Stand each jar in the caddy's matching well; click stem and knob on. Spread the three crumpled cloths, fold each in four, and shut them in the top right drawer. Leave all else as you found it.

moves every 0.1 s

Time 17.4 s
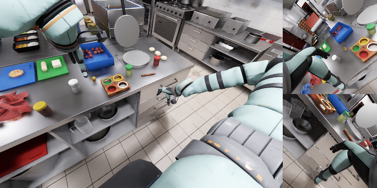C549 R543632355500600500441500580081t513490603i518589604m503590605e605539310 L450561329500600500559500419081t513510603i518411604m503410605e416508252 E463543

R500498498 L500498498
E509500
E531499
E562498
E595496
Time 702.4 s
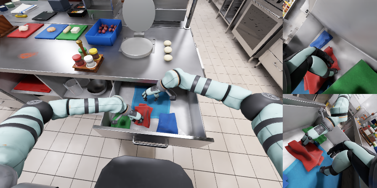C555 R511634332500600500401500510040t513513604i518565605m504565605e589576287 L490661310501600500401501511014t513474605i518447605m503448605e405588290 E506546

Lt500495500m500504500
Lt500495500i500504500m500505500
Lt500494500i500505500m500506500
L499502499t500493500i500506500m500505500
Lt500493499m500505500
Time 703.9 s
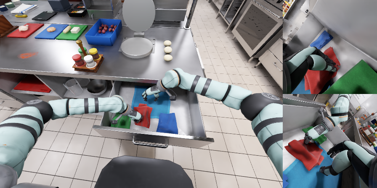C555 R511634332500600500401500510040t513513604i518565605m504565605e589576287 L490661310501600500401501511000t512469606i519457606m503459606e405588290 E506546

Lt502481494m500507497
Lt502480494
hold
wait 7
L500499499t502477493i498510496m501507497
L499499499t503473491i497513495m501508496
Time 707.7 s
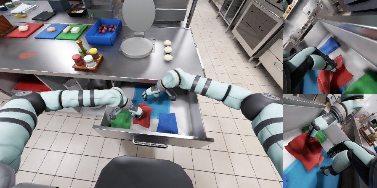C555 R511634332500600500401500510040t513513604i518565605m504565605e589576287 L492646310501600499401501511000t511468606i522461605m502460606e403580293 E506546

L495511499
L495512498501500499500
L496512498
L496511499500500499500
L496512499
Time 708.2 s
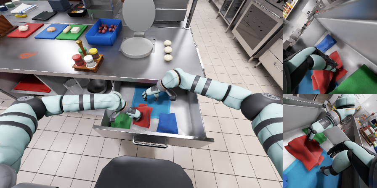C555 R511634332500600500401500510040t513513604i518565605m504565605e589576287 L489653310502600499401502511000t511468606i522461605m502460606e402583290 E506546

L497512499500500499500
L499510499
L500508499500500499500
L500506499
L500503499
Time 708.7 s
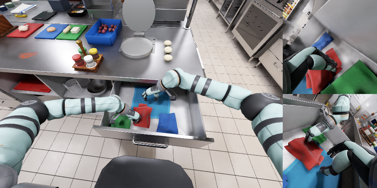C555 R511634332500600500401500510040t513513604i518565605m504565605e589576287 L488659310504600499401504511000t511468606i522461605m502460606e402587288 E506546

hold
hold
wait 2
L501499499501500500500i494509496
Lt502482495i495505498m502502498
L502498499t502499498i499494500m501491499
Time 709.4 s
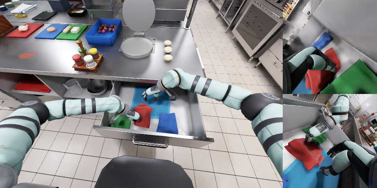C555 R511634332500600500401500510040t513513604i518565605m504565605e589576287 L488660310504600500401504511000t509467606i516458605m502459606e403587288 E506546

L503498500t504511499i502485501m501483500
Lt503514498i500482500m501484499
L502498499i499486499
L503498499t500506499i500495499m501496499
L503499499t500502500
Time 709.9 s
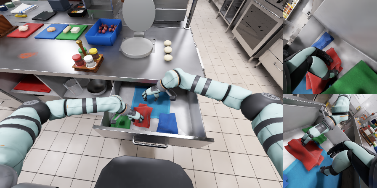C555 R511634332500600500401500510040t513513604i518565605m504565605e589576287 L489660310504600500401504511026t513479604i518441605m503441605e404587289 E506546

L503499499i500501500
hold
L501498499
Lt500498500
Lt500492498i500504499m500502499
Lt501486497i500508498m500504499
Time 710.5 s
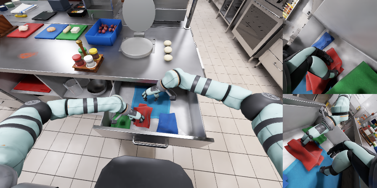C555 R511634332500600500401500510040t513513604i518565605m504565605e589576287 L490660310504600500401504511025t513479604i518442605m504442605e404588289 E506546

Lt501485496i500509498m500505499
Lt501491498
Lt500499500i500501500m500502500
Lt499514503i500492502m500496501
hold
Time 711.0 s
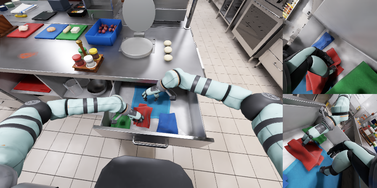C555 R511634332500600500401500510040t513513604i518565605m504565605e589576287 L490660310504600500401504511009t514468602i518448604m504446604e404588289 E506546

Lm500496501
hold
hold
hold
L501500499
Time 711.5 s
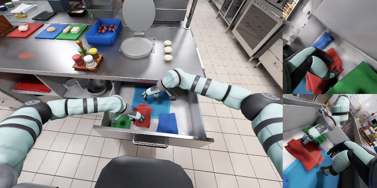C555 R511634332500600500401500510040t513513604i518565605m504565605e589576287 L490660310504600500401504511024t513479604i518443605m504442605e404588289 E506546

L501501499500500501500
hold
L500500499
L500501498
L500501498
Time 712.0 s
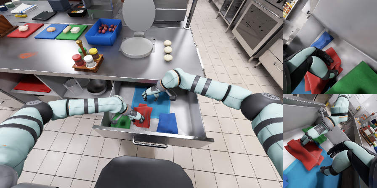C555 R511634332500600500401500510040t513513604i518565605m504565605e589576287 L490661310503600500401503511024t513479604i518443605m504442605e405588289 E506546

L500501499
L500501499
L500501499
L500502499
L500498499i500499501
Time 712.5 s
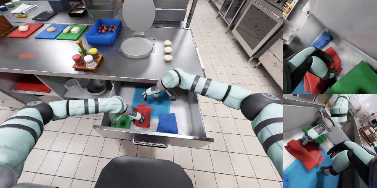C555 R511634332500600500401500510040t513513604i518565605m504565605e589576287 L490661310503600500401503511024t513479604i518443605m504442605e405589289 E506546

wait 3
Li500499500
hold
L500500499
L501501499
hold
L500501499
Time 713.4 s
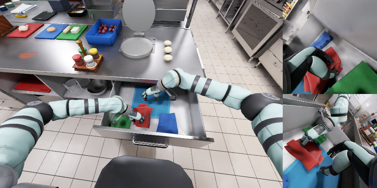C555 R511634332500600500401500510040t513513604i518565605m504565605e589576287 L490661310503600500401503511024t513479604i518443605m504442605e405589289 E506546

L500502500i500498500
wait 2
Lm499499501
L500501499t500500501
Li500498501
Lm500498501
Lt500496500i500502500m500504500
L500502499t500494500i500505500m500505500
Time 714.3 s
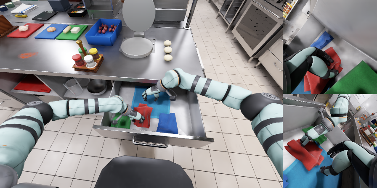C555 R511634332500600500401500510040t513513604i518565605m504565605e589576287 L490661310503600500401503511024t513479605i518442605m503442605e405589289 E506546

Lm500505500
Lt500495500i500504500m500505500
Lt500494500i500505500m500505500
Lt499494500i500504500m500505500
Lt499494499i500504500m500505500
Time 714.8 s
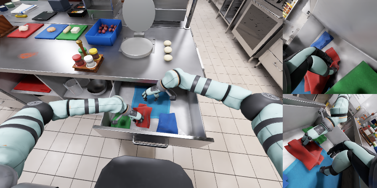C555 R511634332500600500401500510040t513513604i518565605m504565605e589576287 L491661310503600500401503511008t513471605i517450605m503450605e405589289 E506546

Lt500494499i500504500m500505500
Lt500494499i500505500m500505500
Lt500495500i500505500m500505500
L499502499i500500499m500506500
Lt500499499i500499499m500506499
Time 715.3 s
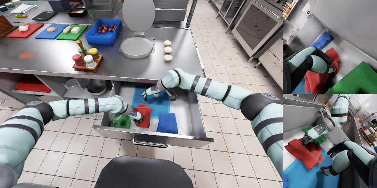C555 R511634332500600500401500510040t513513604i518565605m504565605e589576287 L491661310503600500401503511002t512468606i518452606m503455606e405589289 E506546

L499502499t500497499i500501499
Lt501491497i500506499m501503498
Lt501486496i500508498m501503498
Lt501485496i500509498m501503498
hold
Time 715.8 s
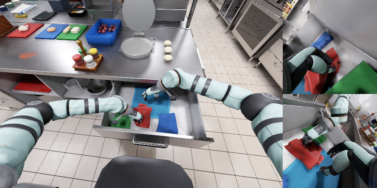C555 R511634332500600500401500510040t513513604i518565605m504565605e589576287 L490661310503600500401503511000t512468605i518453606m503457606e405589289 E506546

hold
Lt502486495i499508497m500505498
hold
hold
hold
L499503499
hold
L499502499
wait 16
L500499499500500500500
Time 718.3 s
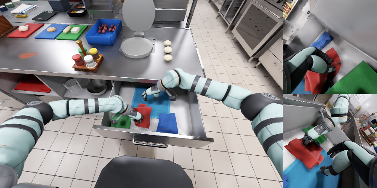C555 R511634332500600500401500510040t513513604i518565605m504565605e589576287 L490661310503600500401503511000t512467605i518454606m503457606e405589289 E506546

Lt502482493i499510496m501506497
L500499499t502481492i499511495m501507496
L500495498t502481492
L500491498i499511495
L501488499
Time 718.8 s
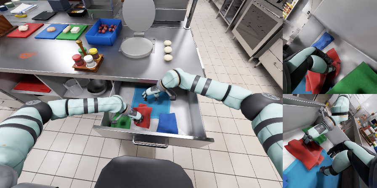C555 R511634332500600500401500510040t513513604i518565605m504565605e589576287 L490660310503600500401503511000t512465605i518455605m504457606e404588289 E506546

L501486499
L502485499500499501500
L503485499
L502486499500500501500
L502486499
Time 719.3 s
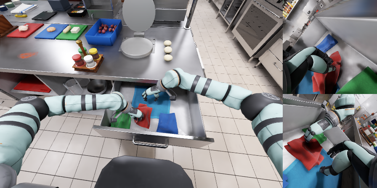C555 R511634332500600500401500510040t513513604i518565605m504565605e589576287 L491652310502600500401502511000t512465605i518455605m504457606e403584291 E506546

L503487499500500501500
L503489499
L502492500
L502494499
hold
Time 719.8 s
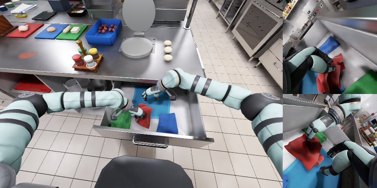C555 R511634332500600500401500510040t513513604i518565605m504565605e589576287 L492648310501600500401501511000t512465605i518455605m504457606e404581293 E506546

hold
hold
L501497499
L501495500
L502492500
L504489500
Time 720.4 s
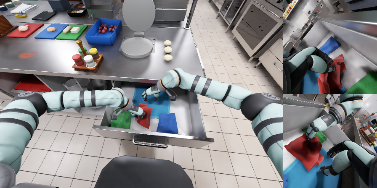C555 R511634332500600500401500510040t513513604i518565605m504565605e589576287 L493646310501600500401501511000t512465605i518455605m504457606e404580293 E506546

L505486501501500501500
L505484501
L505483501
L505483501
L504484501
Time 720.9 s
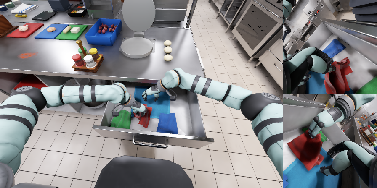C555 R511634332500600500401500510040t513513604i518565605m504565605e589576287 L495638311500600500401500511000t512465605i518455605m504457606e405576296 E506546

L505484501500501500500
L505484501
L505484502
L504486502
L503488501
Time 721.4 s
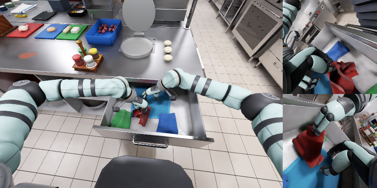C555 R511634332500600500401500510040t513513604i518565605m504565605e589576287 L498630313500600500401500511000t512465605i518455605m504457606e406571299 E506546

L502491500
L502493500
hold
hold
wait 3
L501499498
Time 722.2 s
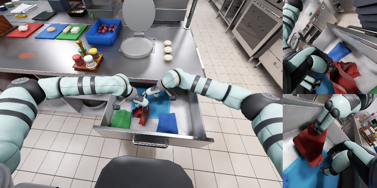C555 R511634332500600500401500510040t513513604i518565605m504565605e589576287 L499628313500600500401500511000t512465605i518455605m504457606e407570299 E506546

L502500497
L503501496
L505501494
L507502493
L507503492
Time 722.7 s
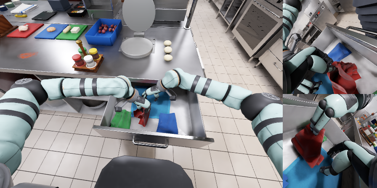C555 R511634332500600500401500510040t513513604i518565605m504565605e589576287 L501629311500600500401500511000t512465605i518455605m504457606e408571300 E506546

L507503492
L507503492500500499500
L508503492
L508503492
L507503493
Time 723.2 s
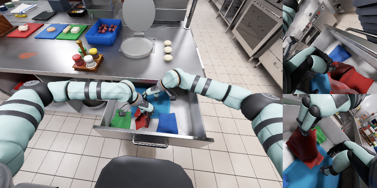C555 R511634332500600500401500510040t513513604i518565605m504565605e589576287 L505632307501600500401501511000t512465605i518455605m504457606e411574300 E506546

L506502493
L504501495
L502500497
hold
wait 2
L499499500
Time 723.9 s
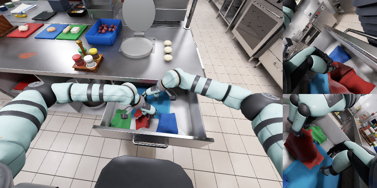C555 R511634332500600500401500510040t513513604i518565605m504565605e589576287 L507633305501600500401501511000t512465605i518455605m504457606e413576300 E506546

L498499501
L497498503499499500500
L495497506
L494497508500500500500
L494497509
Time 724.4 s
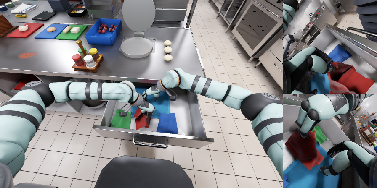C555 R511634332500600500401500510040t513513604i518565605m504565605e589576287 L505632308501600499401501511000t512465605i518455605m504457606e411575300 E506546

L494498509
L493499509
L492501508
L492502507
L493504506
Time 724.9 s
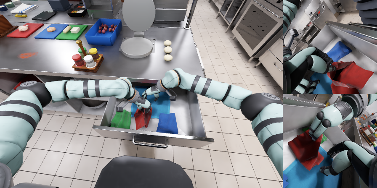C555 R511634332500600500401500510040t513513604i518565605m504565605e589576287 L501633313501600499401501511000t512465605i518455605m504457606e409574299 E506546

L493506505
L493507504
L494508503
L495507502
L495506502
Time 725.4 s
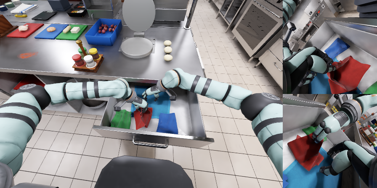C555 R511634332500600500401500510040t513513604i518565605m504565605e589576287 L497638316501600499401501511000t512465605i518455605m504457606e408576297 E506546

L496504501
L498502500
hold
hold
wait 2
R502498499 L500496499
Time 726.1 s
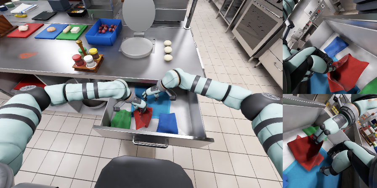C555 R511634332500600500401500510040t513513604i518565605m504565605e589576287 L496639317501600499401501511000t512465605i518455605m504457606e407577297 E506546

R504497499 L500492499
R507495499 L500487498
R510494499 L500483498
R512493499 L501479498
R514492499 L501476498
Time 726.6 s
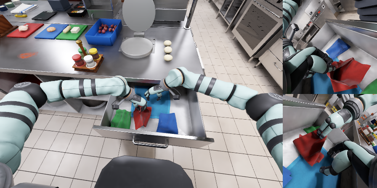C555 R515632332500600500401500510040t513513604i518565605m504565605e593575286 L496632316501600500401501511000t512465605i518455605m504457606e406573298 E506546

R514491498500501500500 L500475498
R514491498 L500475498
R513491498 L500475498
R513490498500501500500 L500475498
R513489497500502500500 L500475498
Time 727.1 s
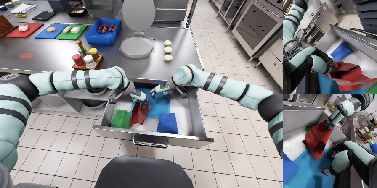C555 R522628332500600500401500512040t513513604i518565605m504565605e599572283 L496619316501600500401501511000t512465605i518455605m504457606e404565299 E506546

R512488496500502499500 L500475499
R512488496500502499500 L499475499
R511488496500502500500 L499476498
R510487496500502500500 L498476498
R509487496500503500500 L498475499
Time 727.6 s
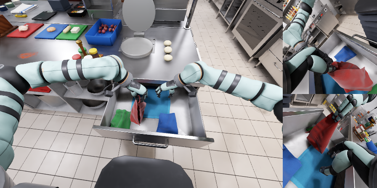C555 R529622330500600500401500516040t513513604i518565605m504565605e605568280 L496606316501600500401501511000t512465605i518455605m504457606e403557300 E506546

R508486495500503500500 L498475499
R509486494500503500500 L497475499500500501500
R509486494500503500500 L497476499
R508486495500503500500 L497476499
R508486495500503500500 L497475499
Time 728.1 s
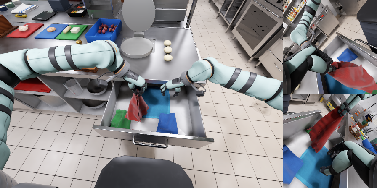C555 R533615328500600500402500522040t513513604i518565605m504565605e610564277 L494594316500600500401500511000t512465605i518455605m504457606e401549300 E506546

R508486495500503500500 L497475500
R508486494499503501500 L497475500
R507486494499503502500 L497476499
R506486493499503502500 L497476499
R506486492499503502500 L497475500
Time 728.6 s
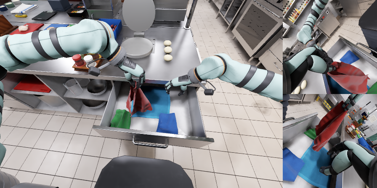C555 R537609326498600500404498527040t513513604i518565605m504565605e615560272 L493582316500600500401500511000t512465605i518455605m504457606e400541299 E506546

R506485492499504503500 L497475499e499485498
R505485492498503503500 L497476499
R504485492498503504500 L497476499
R503486492498504505500 L497476499
R503486491498504505500 L497476499
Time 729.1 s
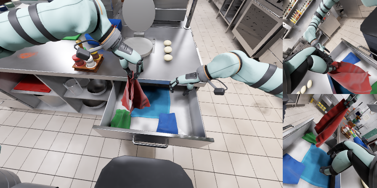C555 R540601321491600497406492534040t513513604i518565605m504565605e620557267 L491568316500600500401500511000t512465605i518455605m504457606e400534298 E506546

R503486490497504505500 L497475499
R502486490497504506500 L497475499
R502486491498504506500 L497476500
R501487491498503505500 L497478500
R501489492498503504500 L497481499
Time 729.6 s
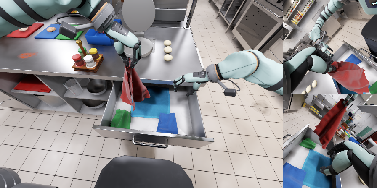C555 R541594316480598493410485541040t513513604i518565605m504565605e624556261 L490555316500600500401500511000t512465605i518455605m504457606e400528297 E506546

R501492495498502503500 L498486499
R501494497499501502500 L498491499
R500497498
hold
hold
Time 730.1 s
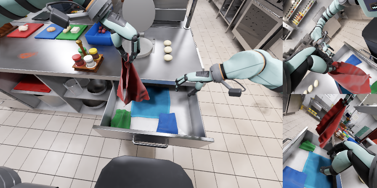C555 R541592315477597492412483544040t513513604i518565605m504565605e625555259 L489551316500600500401500511000t512465605i518455605m504457606e400526296 E506546

hold
hold
hold
hold
hold
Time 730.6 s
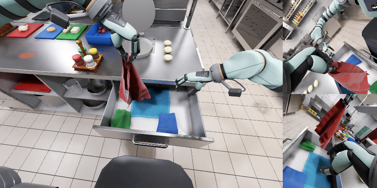C555 R541592315477597492412483543040t513513604i518565605m504565605e625555259 L489551316500600500401500511000t512465605i518455605m504457606e400526296 E506546

hold
hold
hold
hold
hold
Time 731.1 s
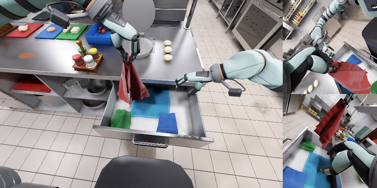C555 R541592315477597492412483543040t513513604i518565605m504565605e625555259 L489551316500600500401500511000t512465605i518455605m504457606e400526296 E506546

hold
hold
hold
hold
hold
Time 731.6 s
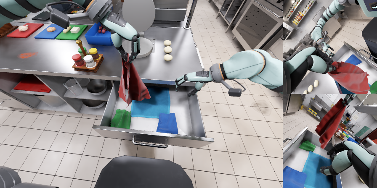C555 R541592315477597492412483543040t513513604i518565605m504565605e625555259 L489551316500600500401500511000t512465605i518455605m504457606e400526296 E506546

hold
hold
hold
hold
hold
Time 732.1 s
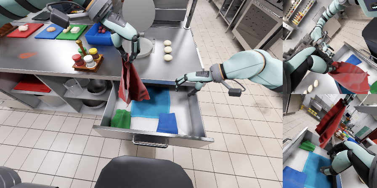C555 R541592315477597492412483543040t513513604i518565605m504565605e625555259 L489551316500600500401500511000t512465605i518455605m504457606e400526296 E506546

hold
hold
hold
hold
hold
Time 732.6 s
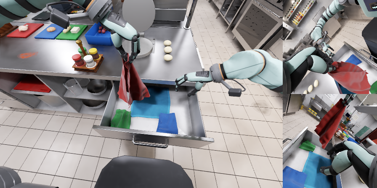C555 R541592315477597492412483543040t513513604i518565605m504565605e625555259 L489551316500600500401500511000t512465605i518455605m504457606e400526296 E506546

hold
hold
hold
hold
hold
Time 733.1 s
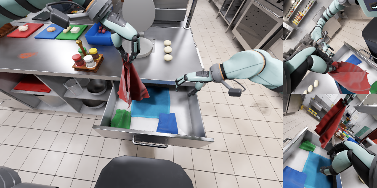C555 R541592315477597492412483543040t513513604i518565605m504565605e625555259 L489551316500600500401500511000t512465605i518455605m504457606e400526296 E506546

hold
hold
hold
hold
hold
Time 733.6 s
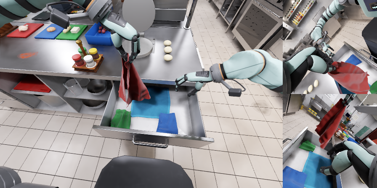C555 R541592315477597492412483543040t513513604i518565605m504565605e625555259 L489551316500600500401500511000t512465605i518455605m504457606e400526296 E506546

hold
R499498499499501501500t500503500i500497500m500498500 L500498499500499500500
R498499499497502501500t500505500m500499500 L499498500500497500500
R497499500495504502500t501518497i499489498m500495499 L498498502500493500500
R496499501493506503500t500504500i499497500m500499500 L498498503500490500500
R495500501491507503500t500497500i500502500 L498498504500488500500
